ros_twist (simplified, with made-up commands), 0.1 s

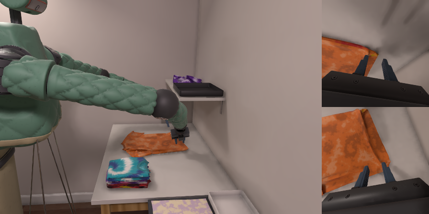R 833 296 849, 17 53 -83, 99 -10 14, 36. L 847 603 852, 23 -30 -93, 97 19 18, 40. Base. Camera 442 -1033 1472, 18 94 -27, 98 -19 2

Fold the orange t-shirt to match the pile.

right_twist: {linear: {x: -0.124, y: -0.003, z: 0.019}, angular: {x: -0.09, y: 0.10, z: 0.00}}
right_gripper: {position: 0.036}
left_twist: {linear: {x: -0.116, y: 0.043, z: 0.018}, angular: {x: 0.04, y: 0.30, z: 0.57}}
left_gripper: {position: 0.040}
cmd_vel: {linear: {x: 0.000, y: 0.000}, angular: {z: 0.00}}
